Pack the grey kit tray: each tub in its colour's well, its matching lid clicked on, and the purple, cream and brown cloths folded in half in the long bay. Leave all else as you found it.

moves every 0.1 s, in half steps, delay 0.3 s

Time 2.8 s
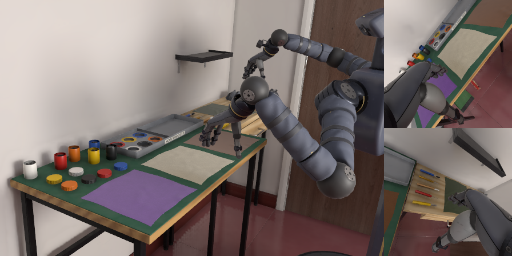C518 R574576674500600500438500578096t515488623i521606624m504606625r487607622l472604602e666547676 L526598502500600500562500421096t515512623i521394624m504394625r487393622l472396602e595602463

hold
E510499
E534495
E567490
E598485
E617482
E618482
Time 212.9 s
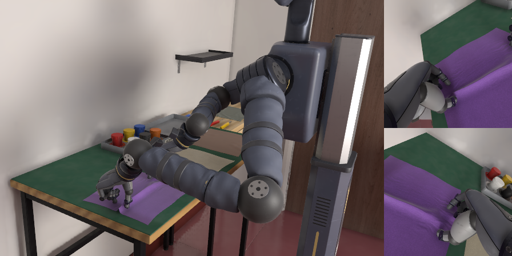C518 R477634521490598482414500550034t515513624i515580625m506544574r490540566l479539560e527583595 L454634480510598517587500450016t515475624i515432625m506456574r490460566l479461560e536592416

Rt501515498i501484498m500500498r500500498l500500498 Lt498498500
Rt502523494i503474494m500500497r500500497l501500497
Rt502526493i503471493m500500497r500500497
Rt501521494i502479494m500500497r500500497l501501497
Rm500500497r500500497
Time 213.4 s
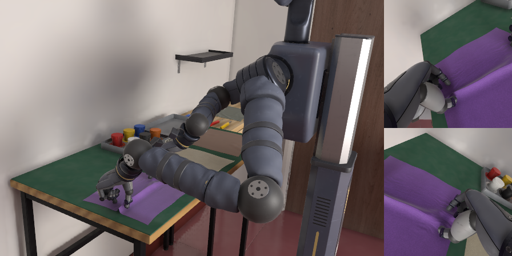C518 R477634522490598482414500550010t516529622i516565623m506544572r490540564l479539558e527583595 L454634480510598517587500450016t515475624i515432625m506456574r490460566l479461560e536592416

Rt500507499i501494499m500500497r500500497l500500498
Rt500503500i501497500m500500497r500500497l500500498
Rt500499501i500501501m500500497l500500498 Lt498507501i499492501
Rt499498502i499502502m500500497r500501497l500501498 L499502498t499508500i500492500
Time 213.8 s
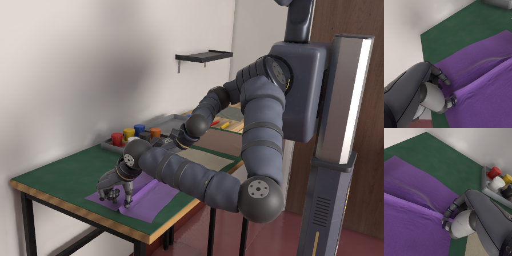C518 R477634521490598482414501550000t516539620i517554621m506544569r490540561l479540555e527583595 L454634480510598517587500450016t515475624i515432625m506456574r490460566l479461560e536592416

Rt499497502i499503502m500501498r499501499 L501500497t498510500
Rt499497502m500501500r499502500 L504496498499500498500t498509500i500498500
Rm500500502r500501502l500500501 L504494498t499506500
R500502500m500499503r500500503l500499502 L504496498t501501500
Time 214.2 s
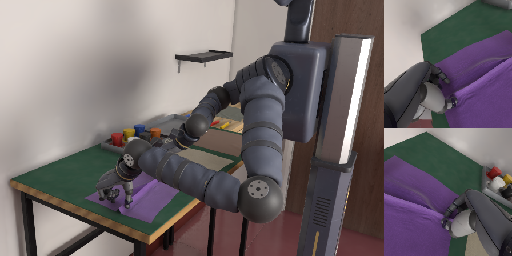C518 R477634521491598482414501550000t516539622i517555623m507544565r490540558l479541553e527583595 L454633480510598517587500450023t515479624i515425625m506456574r490460566l479461560e536592416

Ri499503501m500499504l500499503 Lt502498500
Rt499496501i499503501r500500503 Lt501497500
Rm500500503r500500502l501500502 L500500500
Rr500500502l501500502
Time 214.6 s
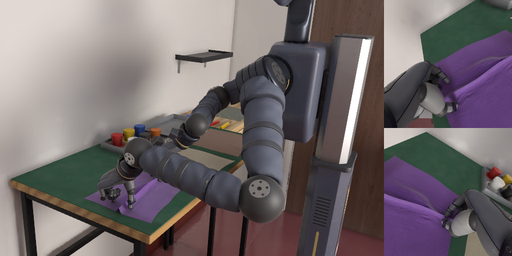C518 R477634521491598482414501550000t516539623i517556624m507544567r490541560l478540554e527583595 L455633479511598517587499450030t514485624i515424625m506456574r490460566l479461560e537592415

Ri499503501m500500502
Rr500499501
Rm500500501l500499501 L500502500
Rm500500501r500500501 L500506500
L500508500
L500506500
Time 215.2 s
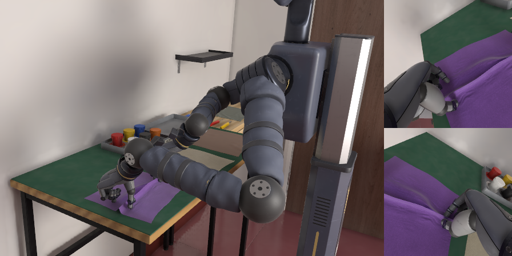C518 R477634521491598482414501550000t515538623i516556624m507543571r490540564l479540557e527583595 L455633479511598517587499450028t515483624i515424625m506456574r490460566l479461560e537592415

Rt500497501 L500506500
L500508500
hold
Lt501499500
Lt501498500
